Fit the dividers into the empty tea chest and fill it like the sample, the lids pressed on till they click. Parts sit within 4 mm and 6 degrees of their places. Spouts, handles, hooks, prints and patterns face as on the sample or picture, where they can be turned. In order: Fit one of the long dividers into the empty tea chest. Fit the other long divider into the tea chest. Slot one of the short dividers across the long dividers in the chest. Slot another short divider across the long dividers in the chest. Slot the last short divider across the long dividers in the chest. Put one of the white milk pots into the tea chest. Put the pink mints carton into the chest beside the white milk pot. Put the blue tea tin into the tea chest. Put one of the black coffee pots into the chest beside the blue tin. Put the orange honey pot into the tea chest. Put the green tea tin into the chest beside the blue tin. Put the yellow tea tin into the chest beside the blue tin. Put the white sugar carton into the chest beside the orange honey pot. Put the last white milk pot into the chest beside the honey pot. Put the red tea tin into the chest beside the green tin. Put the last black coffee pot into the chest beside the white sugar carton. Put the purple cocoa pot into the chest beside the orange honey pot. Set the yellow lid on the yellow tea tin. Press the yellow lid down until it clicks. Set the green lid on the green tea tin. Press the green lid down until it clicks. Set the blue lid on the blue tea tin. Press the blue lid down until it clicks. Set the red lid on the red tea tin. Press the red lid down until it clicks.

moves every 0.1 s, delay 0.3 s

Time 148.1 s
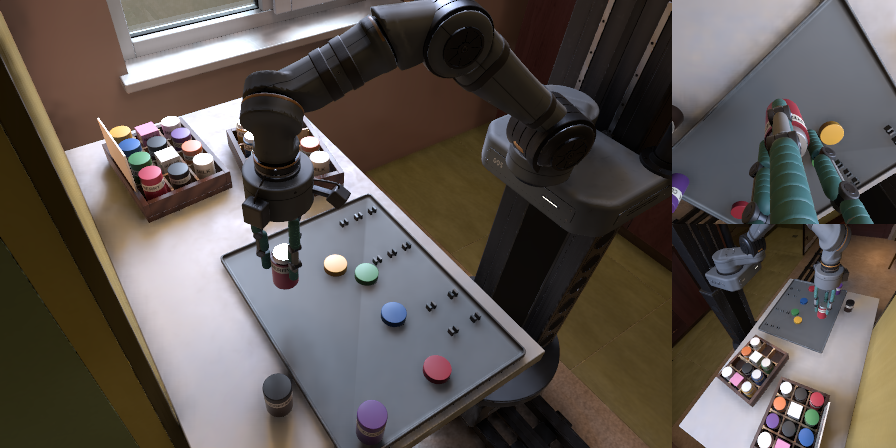C546 R477665388500600500445500584044e531574402

R491493551501496500500
R490496551501496500500e493500525
R490498552500496500500
R491500551500497500500
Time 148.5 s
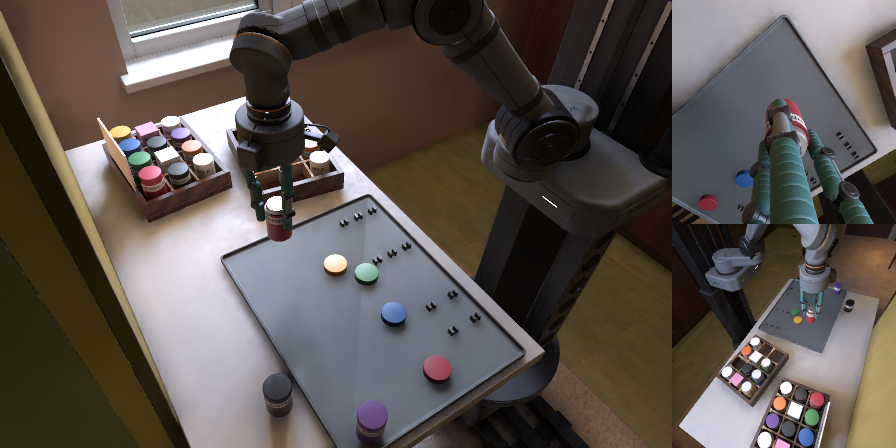C546 R473658408501600499441501581044e530569414

R490501552501497500500
R491502551501496500500
R491504550500496500500
R490506550500496500500
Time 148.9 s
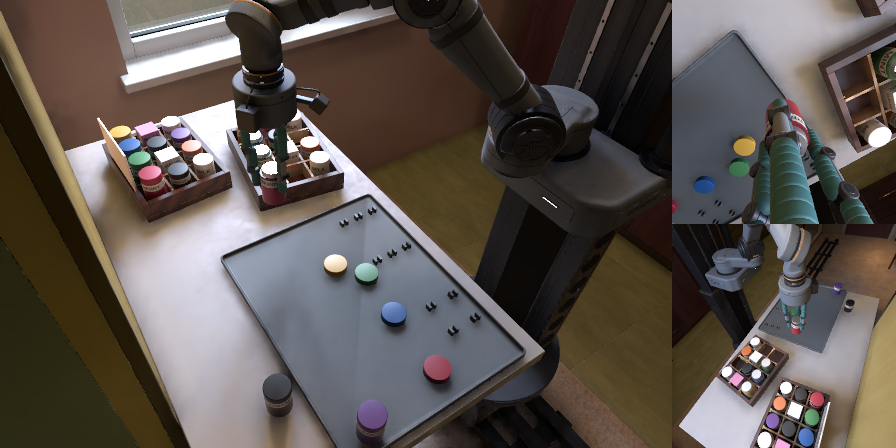C546 R469657430501600499436501577044e527569425

R491509547501496500500
R493517534
R496523520500499501500
R499523508
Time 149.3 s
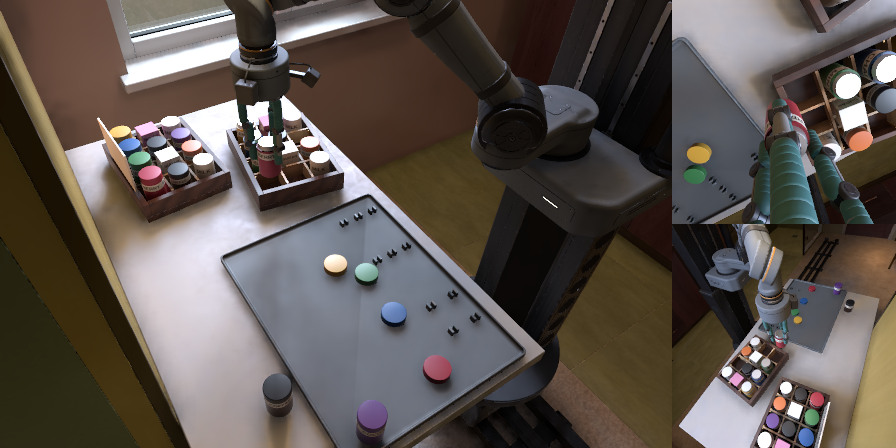C546 R465659452502600499432502573044e521571438

R500518502
R500510499
hold
hold
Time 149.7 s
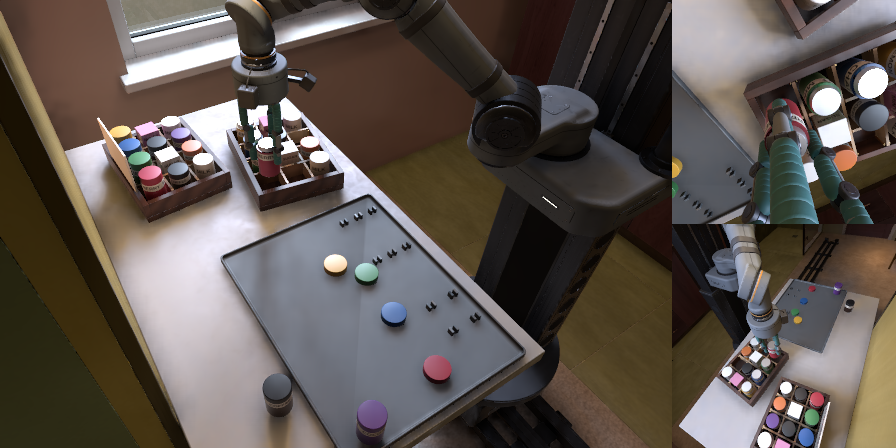C546 R464668460501600499430502572044e517575445

hold
R500507500
R500515500
R500522500e495513499
R500523500
